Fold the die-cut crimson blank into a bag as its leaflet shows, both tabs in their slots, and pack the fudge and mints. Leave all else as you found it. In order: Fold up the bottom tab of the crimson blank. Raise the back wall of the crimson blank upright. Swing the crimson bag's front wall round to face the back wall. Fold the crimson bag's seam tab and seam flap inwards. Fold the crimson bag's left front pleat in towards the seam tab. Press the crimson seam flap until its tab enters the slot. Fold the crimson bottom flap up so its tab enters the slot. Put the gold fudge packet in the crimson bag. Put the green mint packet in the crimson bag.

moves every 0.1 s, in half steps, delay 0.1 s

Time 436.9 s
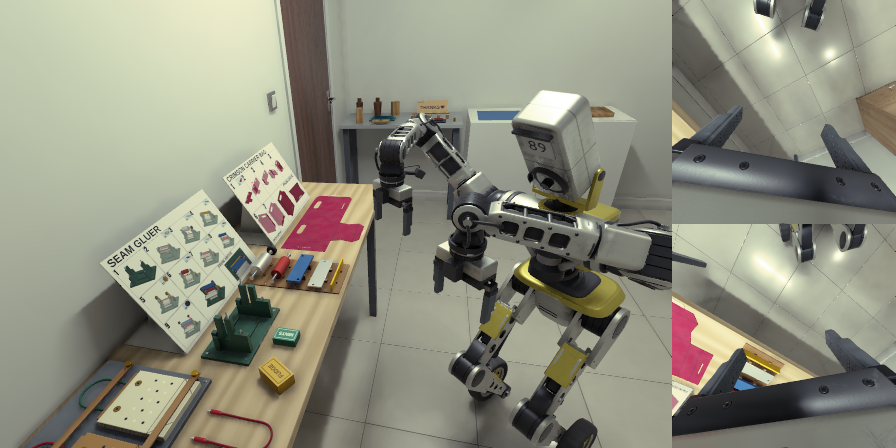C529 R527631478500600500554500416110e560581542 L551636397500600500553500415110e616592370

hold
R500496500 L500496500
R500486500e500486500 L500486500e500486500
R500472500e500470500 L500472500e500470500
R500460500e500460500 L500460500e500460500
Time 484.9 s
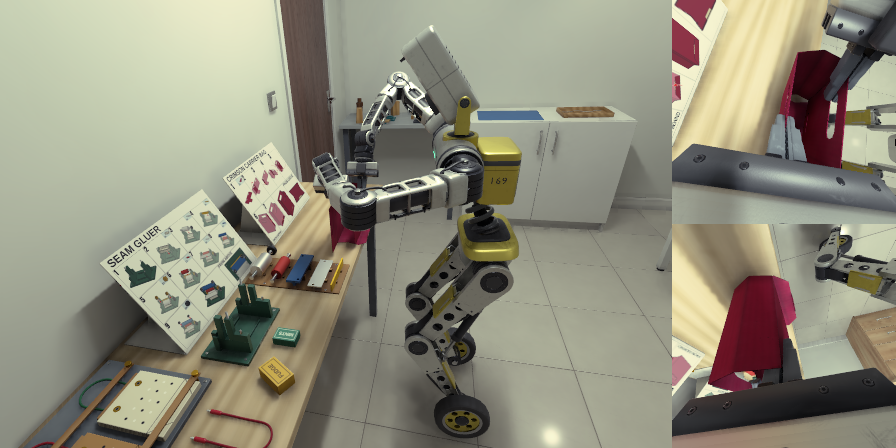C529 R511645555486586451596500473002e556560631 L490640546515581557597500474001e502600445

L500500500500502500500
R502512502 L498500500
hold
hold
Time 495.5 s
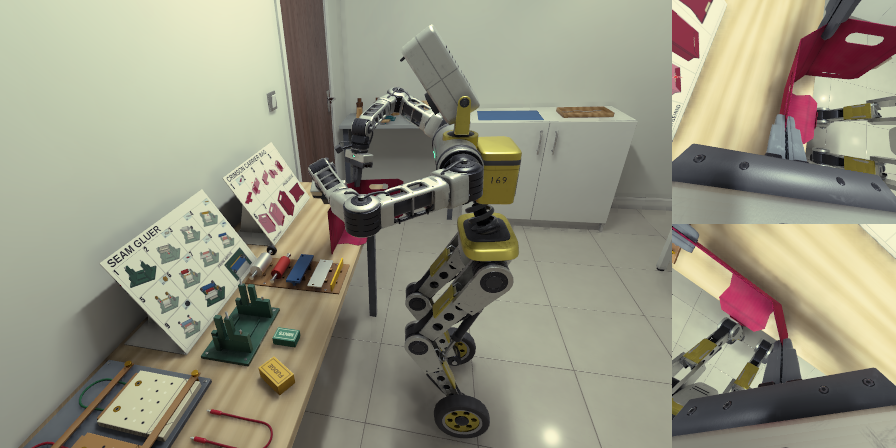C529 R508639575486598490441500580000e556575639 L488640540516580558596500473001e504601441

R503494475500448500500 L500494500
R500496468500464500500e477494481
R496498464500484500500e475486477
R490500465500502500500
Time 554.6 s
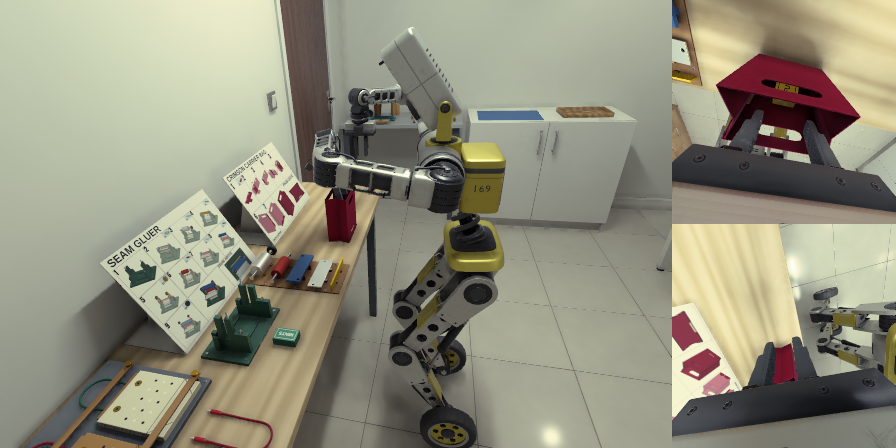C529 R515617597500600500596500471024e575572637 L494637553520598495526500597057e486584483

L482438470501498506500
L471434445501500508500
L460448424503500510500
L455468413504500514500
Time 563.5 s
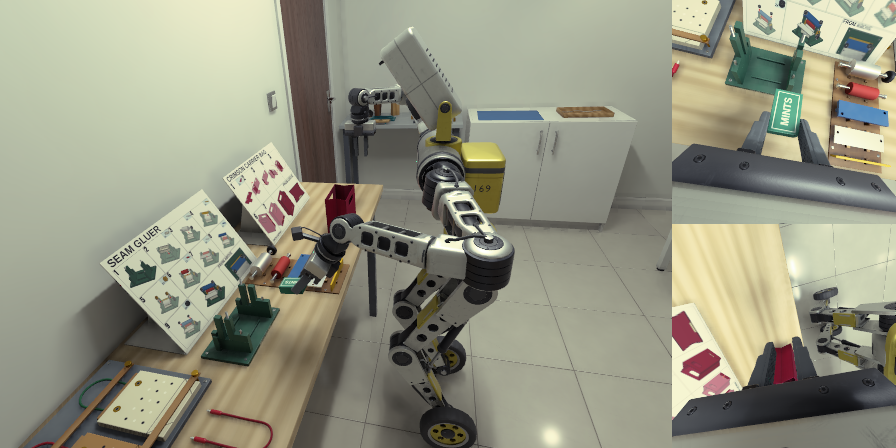C529 R515617597500600500596500471024e575572637 L463637439443581516527500596039e550598384

L522450582496500484500
L523454586496500484500
L523458588496500482500
L523462590496500482500e395460545
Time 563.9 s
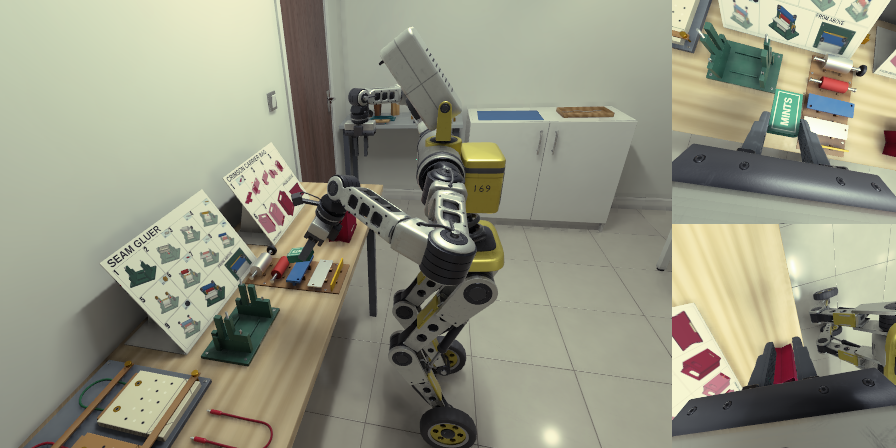C529 R515617597500600500596500471024e575572637 L468627457454588513527500596039e529594389

L525468592496500484500
L525470592496500484500
L526474594496500482500
L524478596496500482500
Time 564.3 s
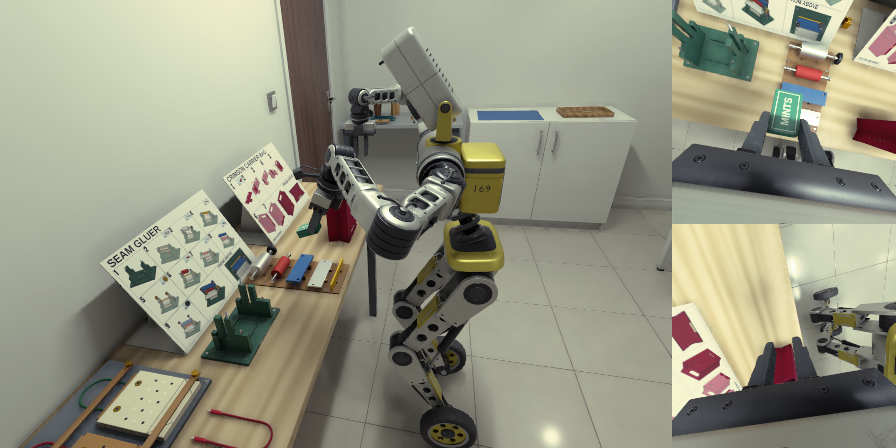C529 R515617597500600500596500471024e575572637 L473621474463592510527500596039e507584403

L524480598496500484500e427454592
L526484598496500484500e437456598
L526488596496500484500e448464599
L526490596496500484500e456470600
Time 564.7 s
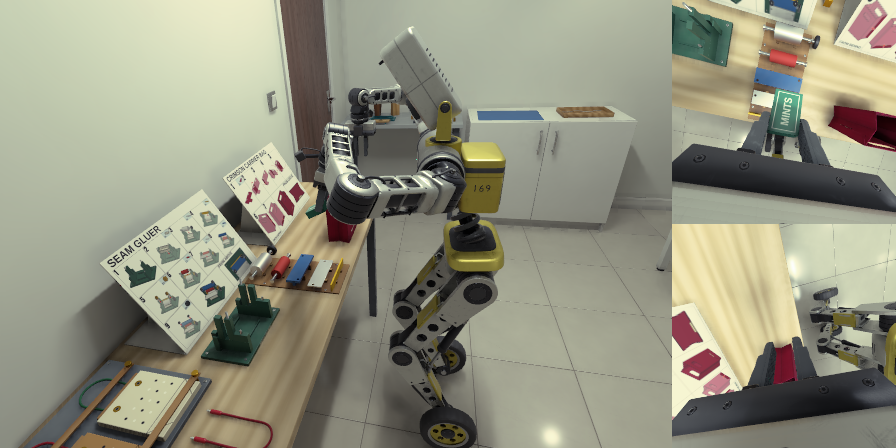C529 R515617597500600500596500471024e575572637 L479617498477597506526500597039e493575423

L526492598496500486500
L526496598496500486500
L526500598498500486500
L526500598498500486500
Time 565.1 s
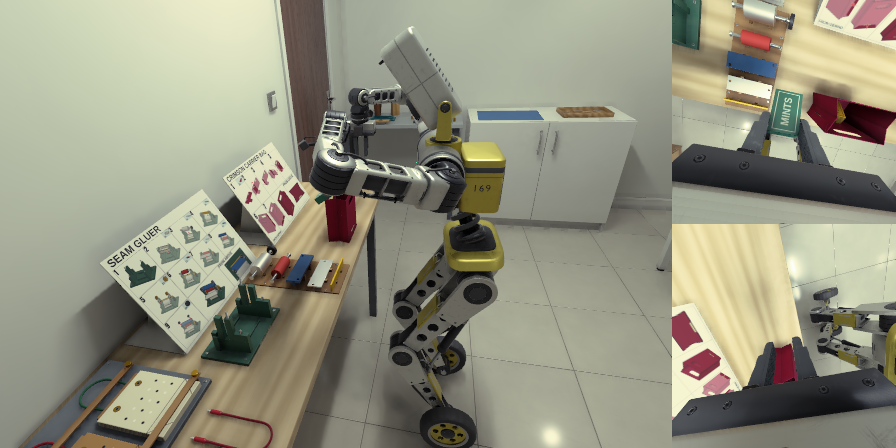C529 R515617597500600500596500471024e575572637 L484616517486599503526501597039e487571446

L526504598499500488500
L526508598497500488500
L526512596497500490500
L525514592499500492500
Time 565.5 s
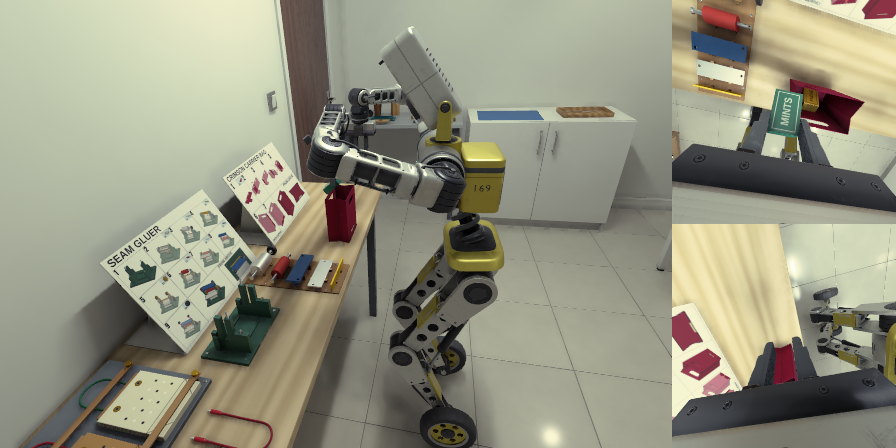C529 R515617597500600500596500471024e575572637 L490617541496600500526501597039e486571469

L521516574499500494500
L515514553500500496500
L505506528
hold
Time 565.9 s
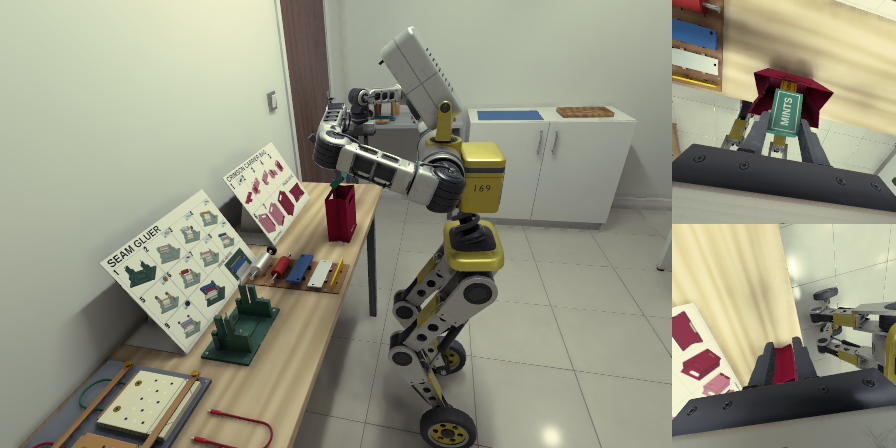C529 R515617597500600500596500471024e575572637 L494620553500600499525501597039e489573482

L500500500
hold
hold
hold
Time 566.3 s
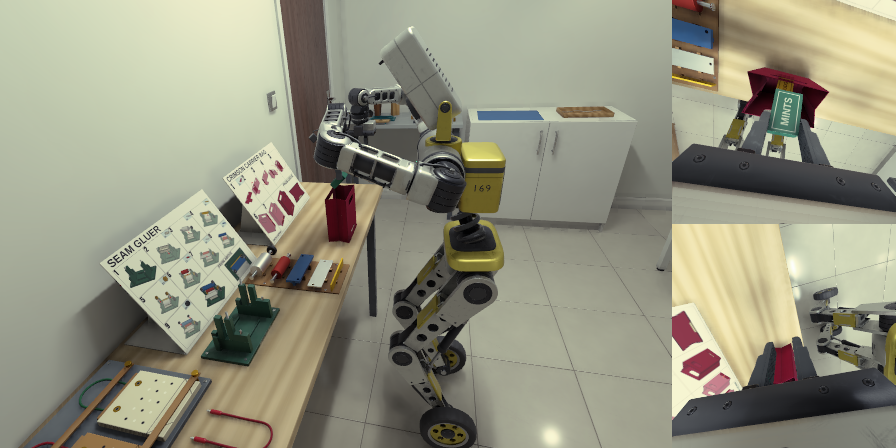C529 R515617597500600500596500471024e575572637 L494620553500600500525500597039e489572481

L502530498
L504560498
L502576498
L500578500
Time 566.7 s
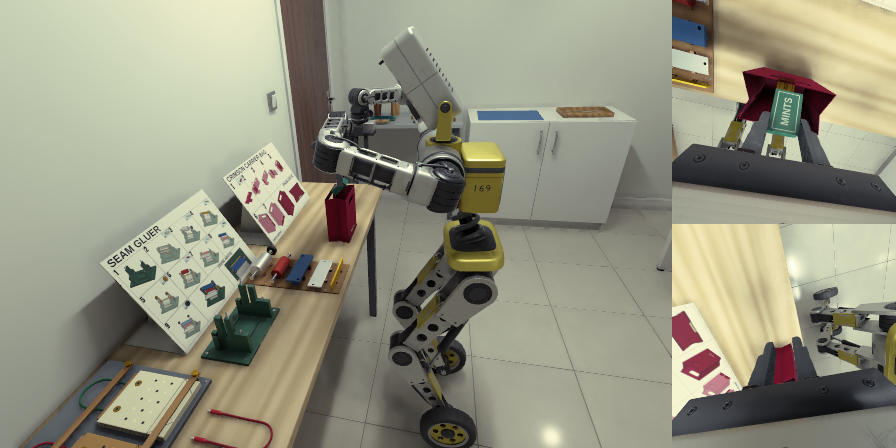C529 R515617597500600500596500471024e575572637 L494631552500600500525500597039e487577481

L500580500
L500578500
L500566500
L500552500
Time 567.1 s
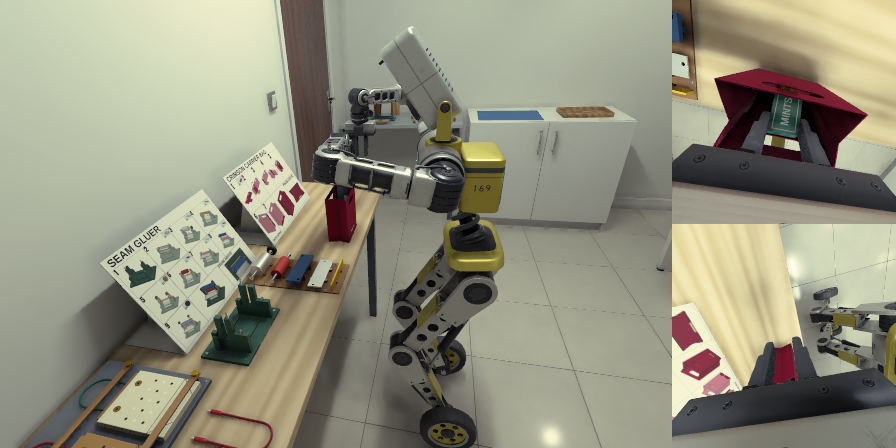C529 R515617597500600500596500471024e575572637 L494647553500600500526500597039e485586481

L500538500
L500524500
L500512500
L500504500500500500513
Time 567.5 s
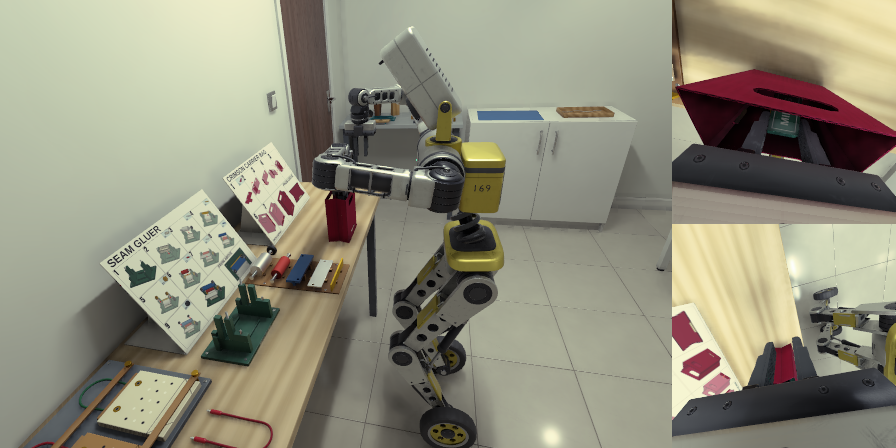C529 R515617597500600500596500471024e575572637 L494653552500600500525500597039e485589482

hold
hold
hold
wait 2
L500474500
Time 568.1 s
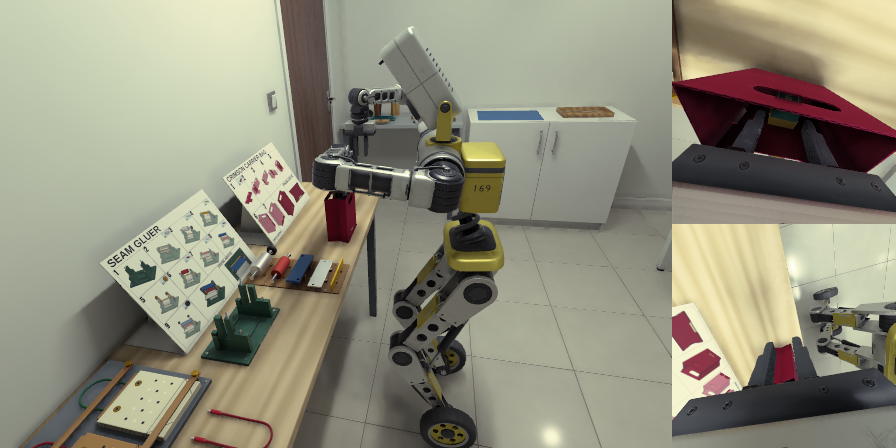C529 R515617597500600500596500471024e575572637 L494653552500600500526500597052e485589482

L500448500
L500438500
L500440500
L500442500
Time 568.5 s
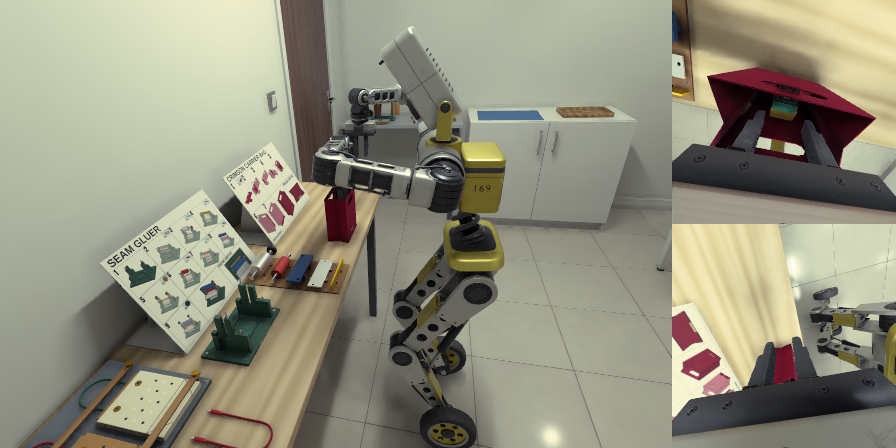C529 R515617597500600500596500471024e575572637 L494643553500600500526500597052e486583481

L500442500
L500446500
L500446498
L501430494
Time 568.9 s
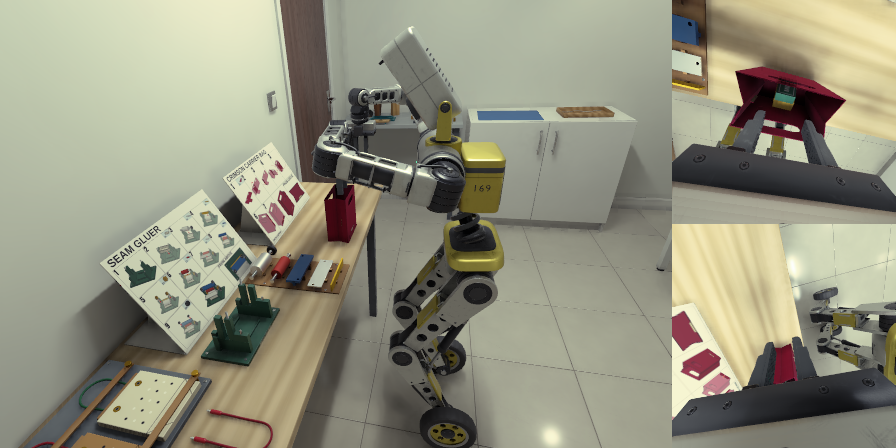C529 R515617597500600500596500471024e575572637 L494629552500600500526500597052e487577481

L503414490
L504406483
L503410475
L503428473
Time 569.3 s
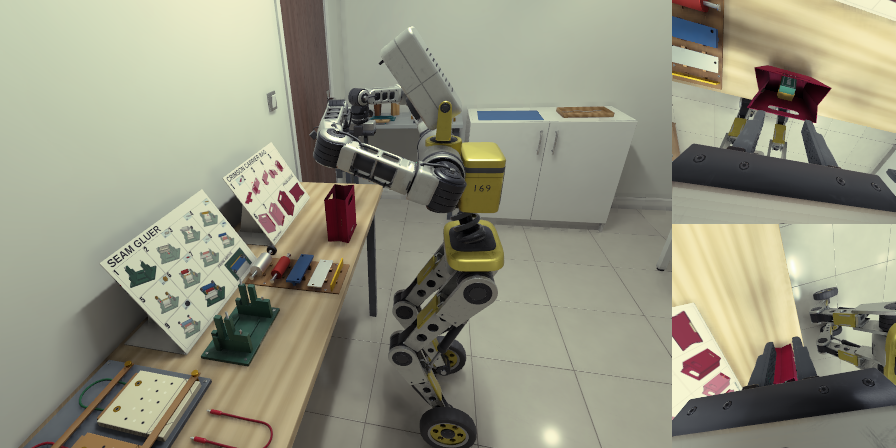C529 R515617597500600500596500471024e575572637 L495610549500600500526500597052e490567478

L503450477
L503476488
hold
L500500500
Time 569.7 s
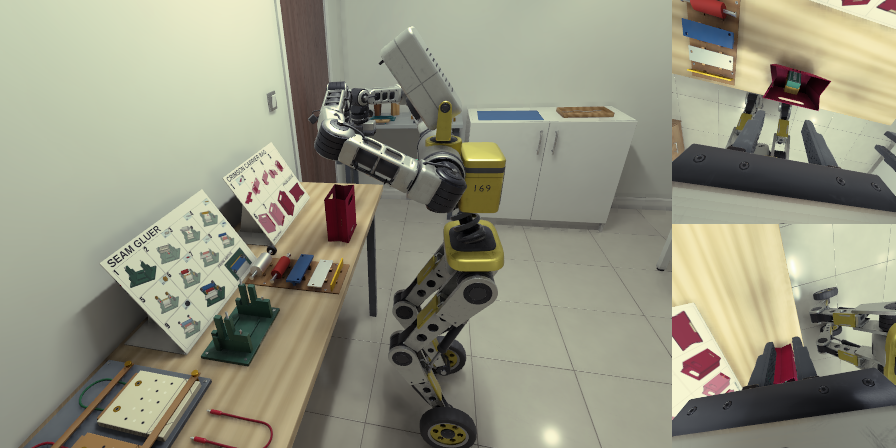C529 R515617597500600500596500471024e575572637 L495603546500600500526500597052e491564476

hold
hold
hold
hold
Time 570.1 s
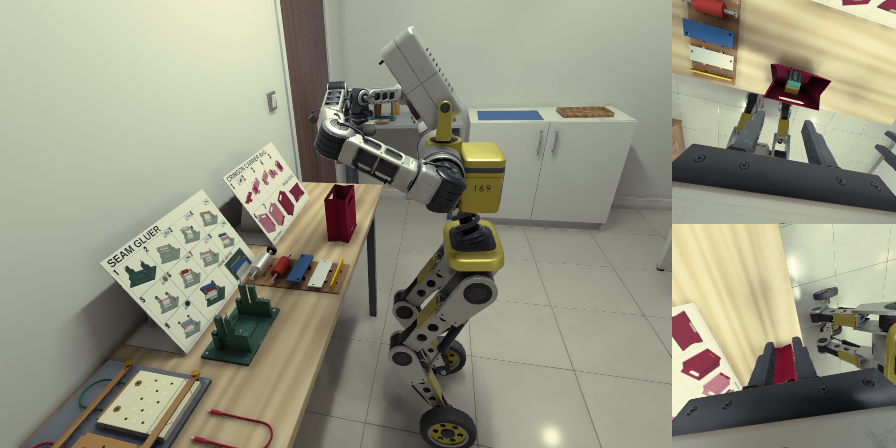C529 R515617597500600500596500471024e575572637 L495603546500600500526500597052e491564476

hold
hold
hold
hold
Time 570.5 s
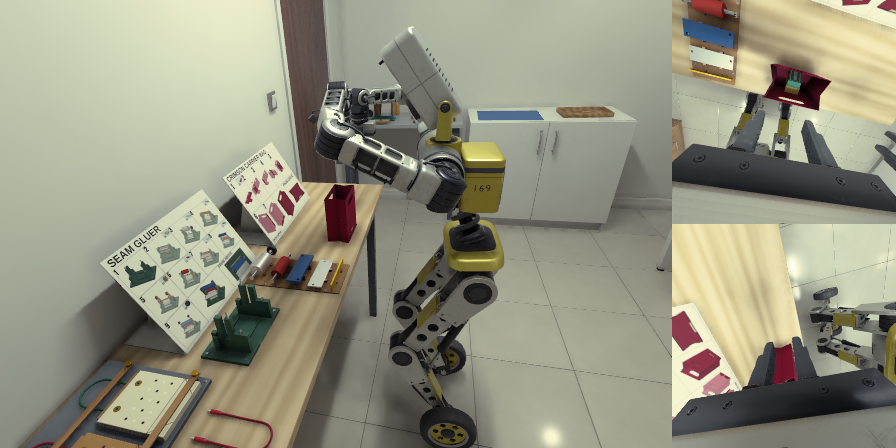C529 R515617597500600500596500471024e575572637 L495603546500600500525500597052e491564476

done
